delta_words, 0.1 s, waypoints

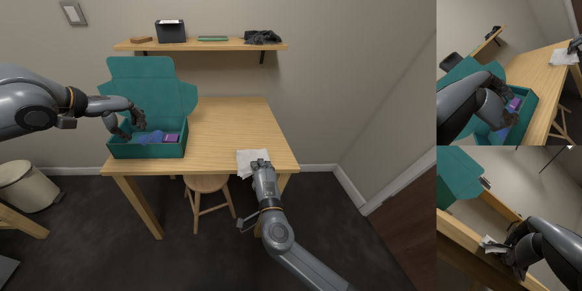R 129 450 371, 0 52 85, 0 -85 52, 9, tips 17 35 124, 25 62 125, 6 59 125, -13 56 121. L -242 283 379, 12 98 18, -55 21 -81, 29, tips 17 -24 123, 26 -70 125, 6 -69 125, -15 -69 121. Base. Head 0 42. Camera 1250, 0 67 74, 100 0 0

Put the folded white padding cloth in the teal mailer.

R down 3 near 2 close 9t500506500i500496500m500495500r501494499 L down 1 open 1t500501500i500500500m500500500r500500500 B500500500 E499500
